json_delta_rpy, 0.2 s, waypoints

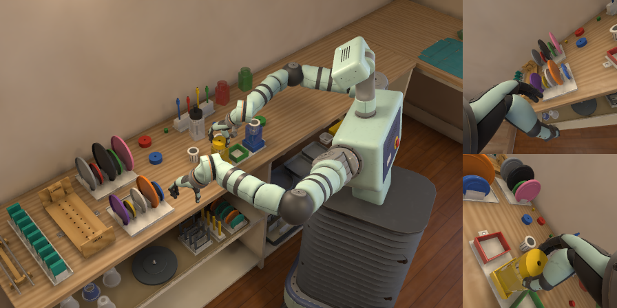R 554 115 135, 0 1 -100, 100 -5 0, 48, tips 13 9 104, 21 69 105, 6 70 105. L 484 465 201, 0 0 -100, -99 -14 0, 60, tips 13 -3 104, 20 -75 105, 6 -76 105. Base. Camera -127 1331 1361, 34 -65 -68, -89 -46 0

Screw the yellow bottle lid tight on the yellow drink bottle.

{"right": {"position": {"x": -0.7, "y": -0.1, "z": -0.6}, "rotation": {"roll": -0.7, "pitch": 0.3, "yaw": -26.0}, "grip": 0.41, "thumb": {"thumb_x": 1.9, "thumb_y": 19.4, "thumb_z": -2.8}, "index": {"index_x": -1.3, "index_y": -10.1, "index_z": -1.0}, "middle": {"middle_x": -0.2, "middle_y": -11.2, "middle_z": -2.0}}, "left": {"position": {"x": 0.3, "y": -0.1, "z": 0.0}, "thumb": {"thumb_x": 0.1, "thumb_y": 0.3, "thumb_z": 0.1}, "index": {"index_x": 0.0, "index_y": -0.2, "index_z": 0.0}, "middle": {"middle_x": 0.0, "middle_y": -0.5, "middle_z": 0.0}}}
